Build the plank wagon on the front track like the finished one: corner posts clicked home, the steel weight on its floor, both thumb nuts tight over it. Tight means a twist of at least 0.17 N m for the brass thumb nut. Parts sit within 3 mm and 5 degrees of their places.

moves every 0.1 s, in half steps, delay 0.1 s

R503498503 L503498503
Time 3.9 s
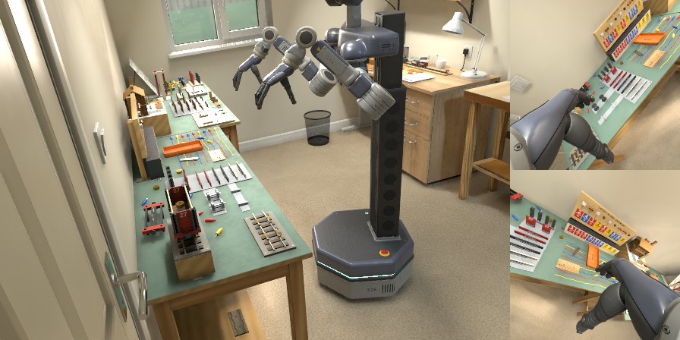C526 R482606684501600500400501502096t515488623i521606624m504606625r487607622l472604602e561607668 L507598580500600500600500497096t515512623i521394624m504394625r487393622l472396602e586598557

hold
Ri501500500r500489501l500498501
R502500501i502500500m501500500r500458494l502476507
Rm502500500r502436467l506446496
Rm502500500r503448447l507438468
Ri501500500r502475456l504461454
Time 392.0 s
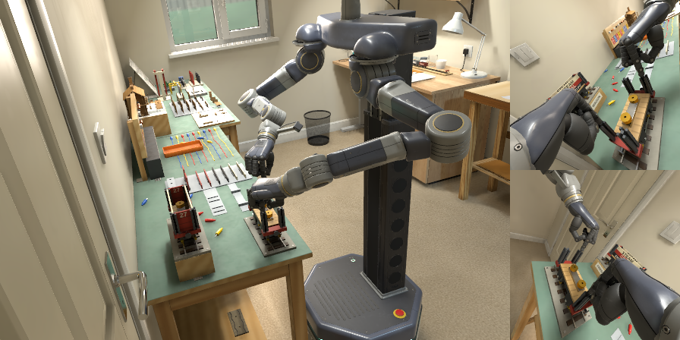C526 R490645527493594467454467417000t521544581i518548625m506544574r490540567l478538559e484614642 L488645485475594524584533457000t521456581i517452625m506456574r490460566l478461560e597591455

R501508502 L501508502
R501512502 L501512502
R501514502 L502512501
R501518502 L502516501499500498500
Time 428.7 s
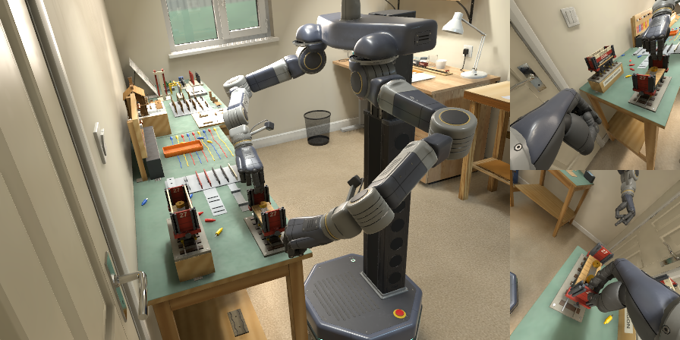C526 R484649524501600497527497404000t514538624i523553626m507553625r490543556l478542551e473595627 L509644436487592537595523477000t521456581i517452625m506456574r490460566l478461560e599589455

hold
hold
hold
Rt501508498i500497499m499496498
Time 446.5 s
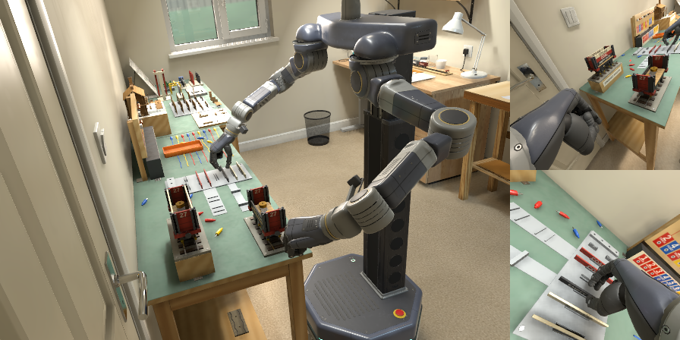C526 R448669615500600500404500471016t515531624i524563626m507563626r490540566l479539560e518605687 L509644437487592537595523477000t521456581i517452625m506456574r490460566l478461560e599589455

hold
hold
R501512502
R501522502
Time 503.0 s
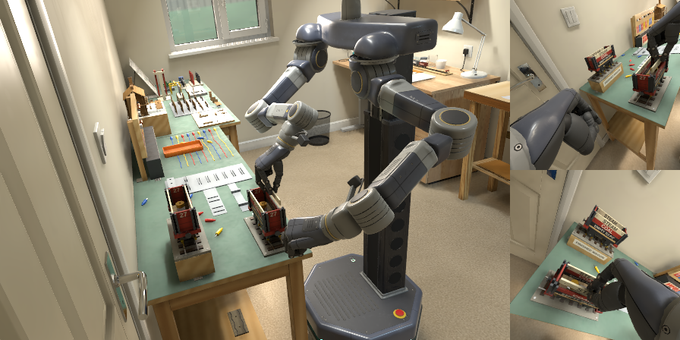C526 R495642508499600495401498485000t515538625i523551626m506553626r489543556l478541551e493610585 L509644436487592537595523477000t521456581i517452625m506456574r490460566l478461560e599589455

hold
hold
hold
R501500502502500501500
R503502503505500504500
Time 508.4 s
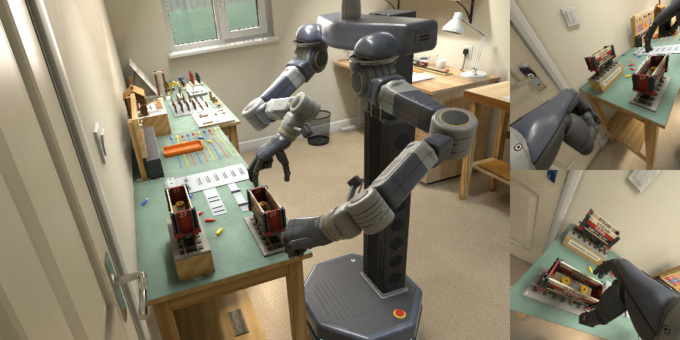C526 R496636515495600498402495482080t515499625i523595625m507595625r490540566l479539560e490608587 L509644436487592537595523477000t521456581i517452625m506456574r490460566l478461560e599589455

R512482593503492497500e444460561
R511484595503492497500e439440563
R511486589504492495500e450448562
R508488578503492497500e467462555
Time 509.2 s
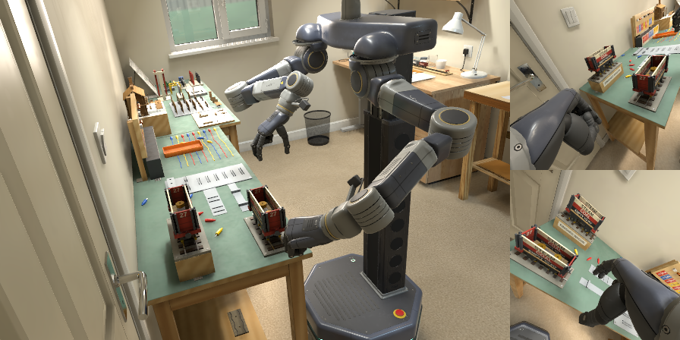C526 R500630547500600500404500472080t515499625i523595625m507595625r490540566l479539560e475597611 L509644436487592537595523477000t521456581i517452625m506456574r490460566l478461560e599589455

R501500502500498500500
hold
R501498502500500500500
hold
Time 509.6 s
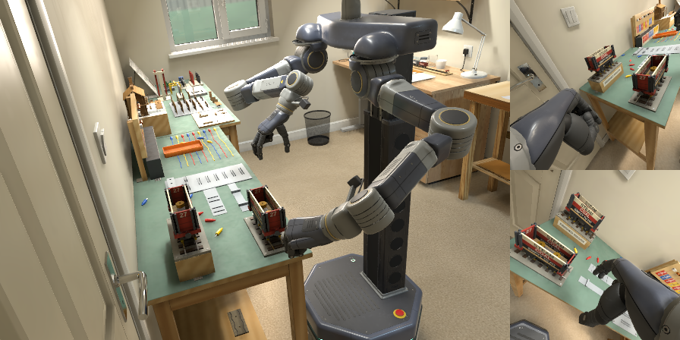C526 R500630549500600500404500471080t515499625i523595625m507595625r490540566l479539560e474596612 L509644436487592537595523477000t521456581i517452625m506456574r490460566l478461560e599589455

hold
R501500502
hold
hold
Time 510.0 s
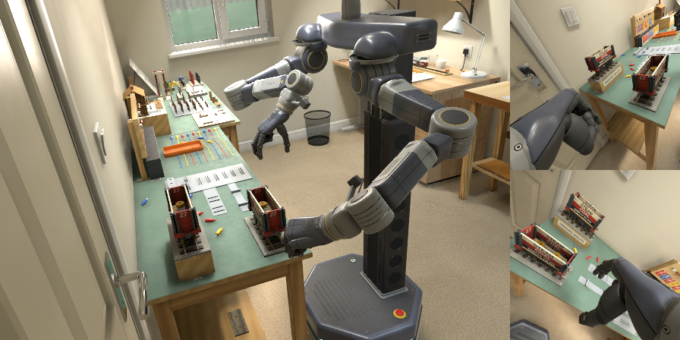C526 R500630549500600500404500471080t515499625i523595625m507595625r490540566l479539560e474596612 L509644436487592537595523477000t521456581i517452625m506456574r490460566l478461560e599589455

hold
hold
hold
hold
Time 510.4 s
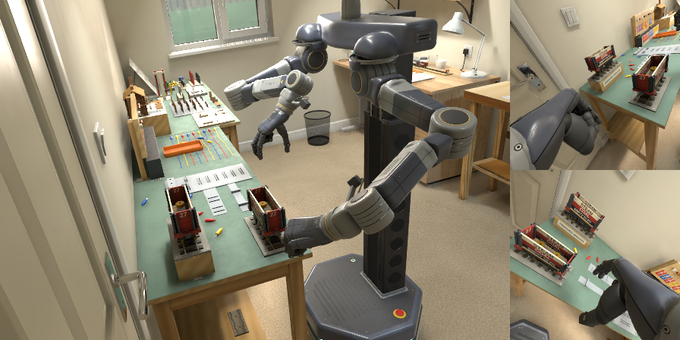C526 R500630549500600500404500471080t515499625i523595625m507595625r490540566l479539560e474596612 L509644436487592537595523477000t521456581i517452625m506456574r490460566l478461560e599589455

done
